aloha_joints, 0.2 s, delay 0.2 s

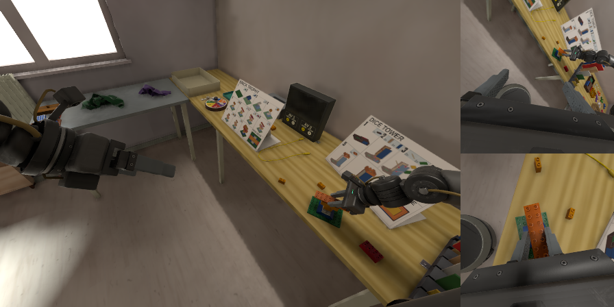R joints 91 83 -125 113 -27 -12 -122, 449 -479 95, 47 20 -86, 72 -66 24, 30. L joints 163 29 -147 144 -5 3 -9, 382 98 449, 30 -60 -74, -51 -76 41, 110. Torso joints 776. Base. Camera 132 -15 698, 73 -13 -67, -18 -98 0
[2.849, 0.513, -2.560, 2.510, -0.094, 0.059, -0.161, 1.00, 1.588, 1.449, -2.173, 1.966, -0.475, -0.214, -2.122, 0.28, 0.776, 0.000, 0.000, 0.000]

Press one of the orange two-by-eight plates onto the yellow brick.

[2.847, 0.511, -2.559, 2.508, -0.094, 0.059, -0.161, 1.00, 1.571, 1.435, -2.178, 1.948, -0.452, -0.210, -2.126, 0.00, 0.776, 0.000, 0.000, 0.000]
